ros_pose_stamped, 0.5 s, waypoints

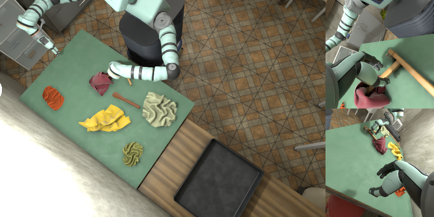R 637 -244 93, 0 0 -100, 18 98 0, 40, tips 13 13 105, 18 66 105, 3 66 105. L 528 112 39, 15 -3 -99, 48 87 5, 34, tips 13 -16 105, 18 -62 106, 4 -63 105. Base. Camera 797 667 1245, -20 -15 -97, -57 82 -1
right_pose: {position: {x: 0.6365, y: -0.2440, z: 0.0928}, orientation: {x: 0.090, y: 0.996, z: 0.000, w: 0.000}}
right_gripper: {position: 0.0403}
right_thumb: {thumb_x: 0.0127, thumb_y: 0.0126, thumb_z: 0.1045}
right_index: {index_x: 0.0177, index_y: 0.0655, index_z: 0.1054}
right_middle: {middle_x: 0.0033, middle_y: 0.0656, middle_z: 0.1054}
left_pose: {position: {x: 0.5283, y: 0.1117, z: 0.0389}, orientation: {x: 0.251, y: 0.965, z: 0.004, w: 0.077}}
left_gripper: {position: 0.0337}
left_thumb: {thumb_x: 0.0129, thumb_y: -0.0161, thumb_z: 0.1048}
left_index: {index_x: 0.0179, index_y: -0.0622, index_z: 0.1058}
left_middle: {middle_x: 0.0039, middle_y: -0.0626, middle_z: 0.1051}
base: {forward: 0.0000, left: 0.0000, turn_left: 0.000}

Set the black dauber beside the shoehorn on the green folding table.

right_pose: {position: {x: 0.6368, y: -0.2438, z: 0.0926}, orientation: {x: 0.090, y: 0.996, z: -0.001, w: 0.000}}
right_gripper: {position: 0.0409}
right_thumb: {thumb_x: 0.0126, thumb_y: 0.0127, thumb_z: 0.1047}
right_index: {index_x: 0.0185, index_y: 0.0650, index_z: 0.1052}
right_middle: {middle_x: 0.0032, middle_y: 0.0664, middle_z: 0.1050}
left_pose: {position: {x: 0.5278, y: 0.1115, z: 0.0203}, orientation: {x: 0.247, y: 0.965, z: 0.023, w: 0.088}}
left_gripper: {position: 0.0328}
left_thumb: {thumb_x: 0.0130, thumb_y: -0.0163, thumb_z: 0.1039}
left_index: {index_x: 0.0179, index_y: -0.0624, index_z: 0.1060}
left_middle: {middle_x: 0.0038, middle_y: -0.0629, middle_z: 0.1052}
base: {forward: 0.0004, left: 0.0000, turn_left: 0.000}
